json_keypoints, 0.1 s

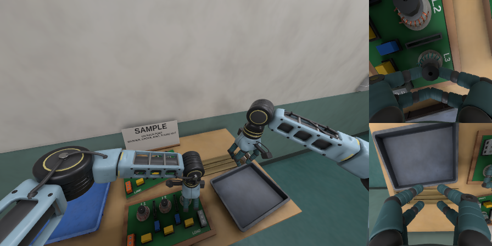R 415 -305 176, 0 0 -100, -9 100 0, 24, tips 19 -20 131, 19 20 131, -19 20 131, -19 -21 131. L 367 -86 36, 0 0 -100, 98 -19 0, 18, tips 19 17 108, 19 -17 108, -19 -5 103, -19 5 103. Base. Camera 140 -19 590, 80 -15 -58, -19 -98 0
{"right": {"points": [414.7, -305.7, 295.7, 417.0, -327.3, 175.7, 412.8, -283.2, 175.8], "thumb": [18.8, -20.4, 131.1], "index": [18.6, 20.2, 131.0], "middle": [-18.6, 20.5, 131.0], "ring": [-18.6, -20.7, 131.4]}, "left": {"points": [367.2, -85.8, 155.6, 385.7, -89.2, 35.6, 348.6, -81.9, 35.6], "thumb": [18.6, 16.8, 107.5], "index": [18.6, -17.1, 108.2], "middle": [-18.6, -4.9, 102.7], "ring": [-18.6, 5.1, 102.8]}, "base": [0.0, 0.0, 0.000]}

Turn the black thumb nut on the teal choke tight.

{"right": {"points": [414.7, -305.3, 296.0, 416.9, -326.9, 175.9, 412.7, -282.8, 176.0], "thumb": [18.8, -20.3, 131.2], "index": [18.6, 20.5, 131.1], "middle": [-18.6, 19.9, 131.4], "ring": [-18.6, -20.5, 131.4]}, "left": {"points": [357.0, -80.5, 156.1, 365.0, -88.6, 36.1, 349.0, -71.7, 36.1], "thumb": [18.6, 2.6, 96.5], "index": [18.6, 4.1, 89.7], "middle": [-18.6, 3.9, 95.4], "ring": [-18.6, -4.7, 93.9]}, "base": [0.0, 0.1, 0.000]}
